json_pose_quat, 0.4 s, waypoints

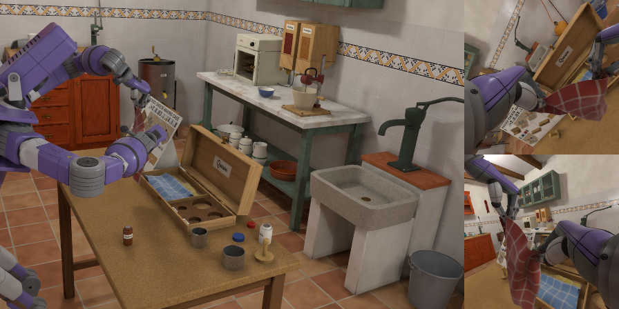R 531 -87 279, 6 82 -57, 86 25 45, 0, tips 15 41 124, 22 49 125, 5 47 126, -13 47 122. L 536 32 369, 6 32 -95, -99 13 -2, 0, tips 11 -43 124, 22 -48 125, 8 -52 128, -13 -47 122. Base. Camera -56 -1684 877, 48 80 -35, 87 -49 8
{"right": {"position": [0.531, -0.087, 0.279], "rotation": [0.206, -0.451, -0.762, -0.415], "gripper": 0.000, "thumb": [0.015, 0.041, 0.124], "index": [0.022, 0.049, 0.125], "middle": [0.005, 0.047, 0.126], "ring": [-0.013, 0.047, 0.122]}, "left": {"position": [0.536, 0.032, 0.369], "rotation": [0.128, -0.652, 0.741, 0.102], "gripper": 0.000, "thumb": [0.011, -0.043, 0.124], "index": [0.022, -0.048, 0.125], "middle": [0.008, -0.052, 0.128], "ring": [-0.013, -0.047, 0.122]}, "base": [0.000, 0.000, 0.000]}

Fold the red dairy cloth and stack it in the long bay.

{"right": {"position": [0.529, -0.089, 0.287], "rotation": [0.190, -0.476, -0.801, -0.308], "thumb": [0.019, 0.073, 0.108], "index": [0.018, 0.029, 0.115], "middle": [0.005, 0.038, 0.120], "ring": [-0.013, 0.048, 0.122]}, "left": {"position": [0.533, 0.044, 0.362], "rotation": [0.104, -0.666, 0.734, 0.082], "thumb": [0.020, -0.075, 0.108], "index": [0.019, -0.029, 0.115], "middle": [0.005, -0.037, 0.120], "ring": [-0.013, -0.046, 0.122]}}
